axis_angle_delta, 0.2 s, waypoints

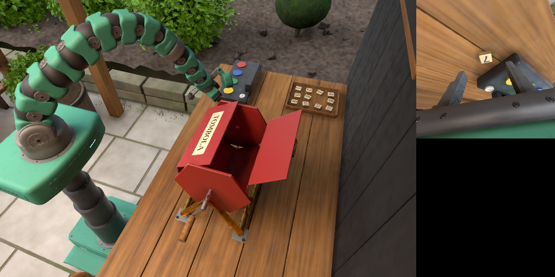R 457 565 83, 25 36 -90, -82 57 1, 70. Camera 816 -373 963, -27 60 -75, 93 35 -6

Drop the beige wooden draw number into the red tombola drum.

position: 0.6 0.9 -1.8; rotation: -0.04 -0.68 -0.73 0.7; gripper: 5.5
